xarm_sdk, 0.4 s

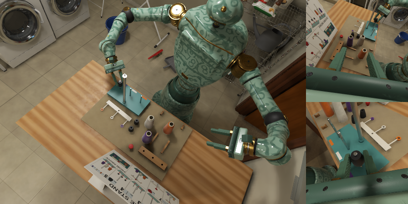R 554 -198 94, 21 79 -57, 97 -26 0, 30. L 532 355 338, 28 -77 -57, -94 -34 0, 50. Base. Camera 919 269 994, -42 -24 -88, -71 69 15
right.set_servo_cartesian([554.2, -198.1, 94.1, -179.8, -55.0, 74.8])
right.set_gripper_position(231)
left.set_servo_cartesian([532.1, 355.3, 338.2, 180.0, -55.0, -69.9])
left.set_gripper_position(387)
base.move(0.0, 0.0, 0.0)

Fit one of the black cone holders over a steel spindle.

right.set_servo_cartesian([553.0, -197.7, 50.4, -180.6, -55.0, 75.5])
right.set_gripper_position(171)
left.set_servo_cartesian([532.3, 355.4, 338.2, 180.0, -55.0, -69.9])
base.move(0.0, -0.2, 0.0)
